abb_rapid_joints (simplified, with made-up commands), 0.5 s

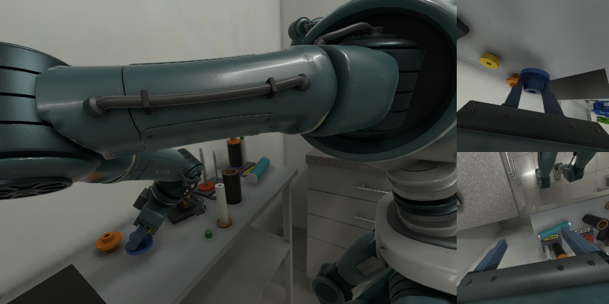R joints -6 120 30 127 -53 88 -133, 304 -284 317, 0 0 -100, 0 100 0, 110. L joints 97 61 -127 123 -145 76 -64, 455 343 70, 52 39 -76, -60 80 0, 37. Torso joints 408. Base. Camera 15 519 385, 60 -74 -31, -79 -60 -11
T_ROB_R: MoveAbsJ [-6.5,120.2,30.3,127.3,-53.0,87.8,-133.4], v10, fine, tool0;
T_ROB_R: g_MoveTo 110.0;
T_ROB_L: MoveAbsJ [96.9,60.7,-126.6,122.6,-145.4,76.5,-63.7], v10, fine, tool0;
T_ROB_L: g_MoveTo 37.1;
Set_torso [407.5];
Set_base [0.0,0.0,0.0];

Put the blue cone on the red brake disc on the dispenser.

T_ROB_R: MoveAbsJ [-6.4,120.3,30.4,127.2,-52.9,88.0,-133.5], v10, fine, tool0;
T_ROB_L: MoveAbsJ [105.7,51.8,-120.4,122.8,-128.3,71.8,-81.9], v300, fine, tool0;
T_ROB_L: g_MoveTo 31.7;
Set_torso [406.2];
Set_base [-0.1,0.0,0.0];
